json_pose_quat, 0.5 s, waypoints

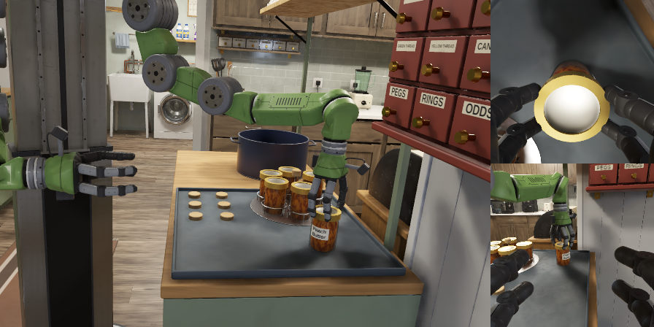R 443 32 236, 31 95 0, 95 -31 0, 81, tips 18 -48 146, 18 48 146, -18 48 146, -18 -49 147. L 543 498 112, 1 0 -100, 38 -92 0, 56, tips 19 36 146, 18 -37 146, -18 -36 146, -18 36 146. Base. Camera 1211 -228 485, -79 55 -27, 56 83 7
{"right": {"position": [0.443, 0.032, 0.236], "rotation": [0.416, -0.572, -0.415, -0.573], "gripper": 0.081, "thumb": [0.018, -0.048, 0.146], "index": [0.018, 0.048, 0.146], "middle": [-0.018, 0.048, 0.146], "ring": [-0.018, -0.049, 0.147]}, "left": {"position": [0.543, 0.498, 0.112], "rotation": [0.001, 0.981, 0.194, 0.005], "gripper": 0.056, "thumb": [0.019, 0.036, 0.146], "index": [0.018, -0.037, 0.146], "middle": [-0.018, -0.036, 0.146], "ring": [-0.018, 0.036, 0.146]}, "base": [0.000, 0.000, 0.000]}

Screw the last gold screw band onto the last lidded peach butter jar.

{"right": {"index": [0.018, 0.049, 0.146], "middle": [-0.018, 0.049, 0.146], "ring": [-0.018, -0.048, 0.147]}, "left": {"position": [0.542, 0.498, 0.109], "rotation": [0.000, 0.988, 0.152, 0.002], "gripper": 0.042, "thumb": [0.017, 0.010, 0.138], "index": [0.021, 0.001, 0.134], "middle": [-0.015, 0.001, 0.134], "ring": [-0.015, -0.002, 0.134]}, "base": [0.000, 0.000, -0.001]}
